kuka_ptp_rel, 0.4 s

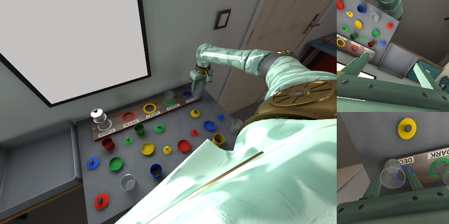R joints 45 68 -56 70 104 -88 39, 419 -559 94, 0 0 -100, 25 97 0, 54. L joints 139 34 -111 106 162 -107 98, 385 148 470, 0 0 -100, 0 100 0, 110. Torso joints 440. Base. Head -41 52. Camera 92 -50 631, 46 -41 -79, -66 -75 0

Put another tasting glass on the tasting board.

R: PTP_REL {A1 6.92, A2 -10.50, A3 0.98, A4 -13.57, A5 -2.85, A6 -4.47, A7 -2.61}
R: GRIP(44.2)
L: PTP_REL {A1 0.04, A2 -0.06, A3 0.02, A4 0.06, A5 0.02, A6 0.04, A7 0.08}
